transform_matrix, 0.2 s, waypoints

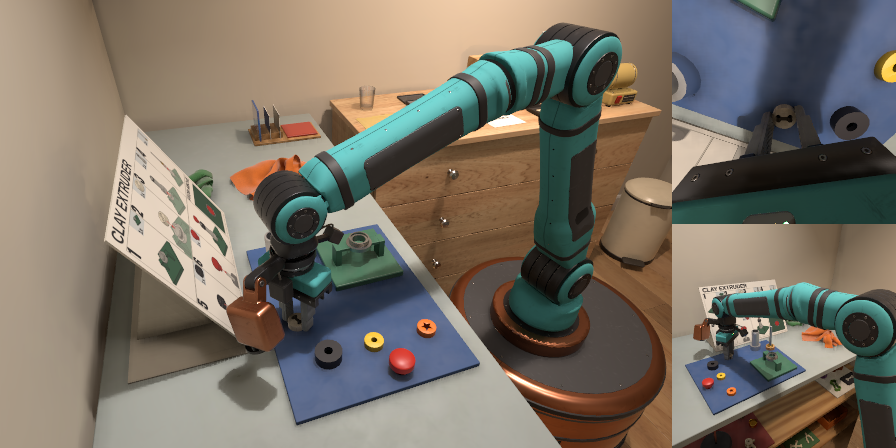R 797 119 25, 0 0 -100, -61 79 0, 31. Camera 909 615 578, -28 -77 -58, -94 34 1
matrix: -0.794 -0.608 -0.004 0.797 -0.608 0.794 -0.003 0.119 0.004 0.000 -1.000 0.025; gripper: 0.031

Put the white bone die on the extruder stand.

matrix: -0.794 -0.608 -0.004 0.793 -0.608 0.794 -0.003 0.116 0.005 0.000 -1.000 0.042; gripper: 0.022
